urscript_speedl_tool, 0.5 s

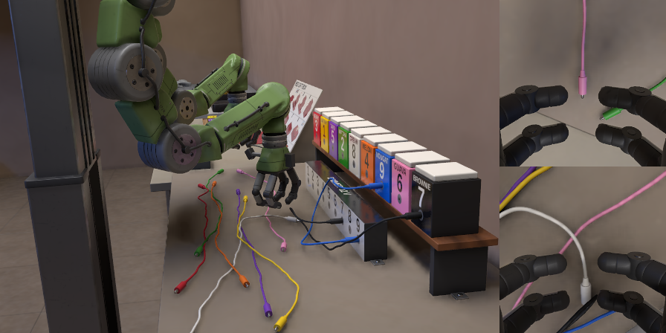R 45 413 1245, 0 100 -1, 63 0 77, 24, tips 18 -20 131, 18 20 130, -18 20 130, -18 -20 130. L -50 361 1695, 0 100 0, -85 0 -53, 23, tips 19 19 130, 18 -20 131, -18 -20 131, -18 19 131. Base. Camera 447, -1 24 97, 100 5 0

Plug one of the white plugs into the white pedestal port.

speedl(in_tool([-0.038, 0.004, 0.052, 0.00, 0.00, 0.00]), a=5) # right
rq_move(230) # right
set_thumb([0.000, 0.011, 0.000]) # right
set_index([0.000, -0.014, 0.001]) # right
set_middle([0.000, -0.014, -0.001]) # right
set_ring([0.000, 0.014, 0.000]) # right
speedl(in_tool([0.001, -0.001, 0.000, 0.00, 0.00, 0.00]), a=5) # left
rq_move(208) # left
set_thumb([0.000, 0.000, 0.000]) # left
set_index([0.000, 0.000, 0.000]) # left
set_middle([0.000, 0.000, 0.000]) # left
set_ring([0.000, 0.000, 0.000]) # left
set_base([0.000, 0.000, 0.000])
